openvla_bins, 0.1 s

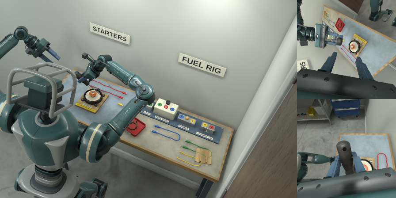R -373 -115 1637, -71 39 58, 14 -73 67, 33. L -506 -208 1585, 64 60 48, -75 36 56, 55. Base. Camera 1387, 9 -68 -73

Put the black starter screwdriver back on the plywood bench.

128 128 128 128 128 128 1 128 128 128 128 128 128 128 130 131 130
